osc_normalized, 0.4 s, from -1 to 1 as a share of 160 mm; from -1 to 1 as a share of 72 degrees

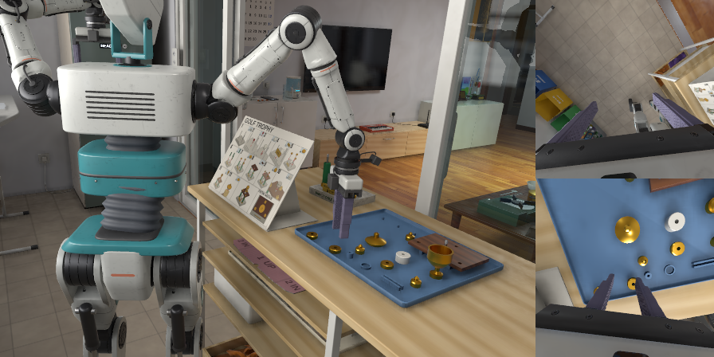R -66 -579 58, 1 -1 -100, -99 -14 0, 49. L 476 223 382, 0 0 -100, 0 -100 0, 128. Base. Camera -1176 -315 567, 95 -5 -32, -4 -100 5

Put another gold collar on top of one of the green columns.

[-0.168, 0.079, -0.048, 0.003, 0.000, 0.001, 0.23, 0.000, 0.000, 0.000, 0.000, 0.000, 0.000, -1.00, 0.000, 0.000, 0.000]
